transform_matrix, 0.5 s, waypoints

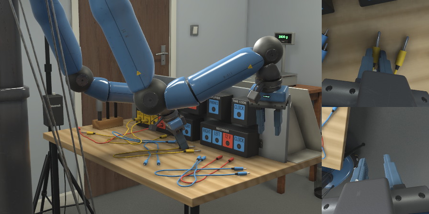R 463 -459 212, 23 12 -97, 48 -88 0, 34. L 590 88 18, 40 -13 -91, -30 -95 0, 14. Base. Camera -463 -1266 500, 56 81 -19, 82 -57 0
right matrix: 0.849 0.476 0.227 0.463 0.461 -0.879 0.120 -0.459 0.257 0.002 -0.966 0.212; gripper: 0.034
left matrix: 0.866 -0.304 0.397 0.590 -0.276 -0.953 -0.125 0.088 0.417 -0.001 -0.909 0.018; gripper: 0.014
base: 0.000 0.000 0.000

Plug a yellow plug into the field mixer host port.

right matrix: 0.850 0.475 0.228 0.464 0.460 -0.880 0.119 -0.459 0.257 0.004 -0.966 0.212
left matrix: 0.885 -0.222 0.409 0.565 -0.202 -0.975 -0.091 0.131 0.419 -0.001 -0.908 0.087; gripper: 0.000
